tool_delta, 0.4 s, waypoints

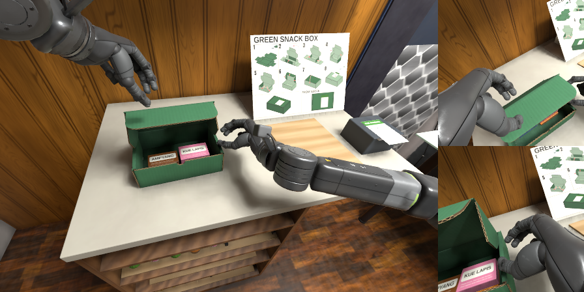R 29 357 409, -77 54 34, 26 -23 94, 28, tips 20 27 124, 24 69 125, 6 69 125, -10 40 66, -22 39 59. L -135 193 350, 34 94 9, 10 6 -99, 36, tips 15 -22 124, 23 -73 125, 6 -72 126, -10 -40 66, -21 -39 59. Base. Head -14 34. Camera 446, 3 69 72, 100 -4 0

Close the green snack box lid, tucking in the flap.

R495501504499500501507t484493500i500500500m500500500r500500500l500500499 L546474529492489501500t499500500i500500501m500500500r500500499l500500499 B500500500
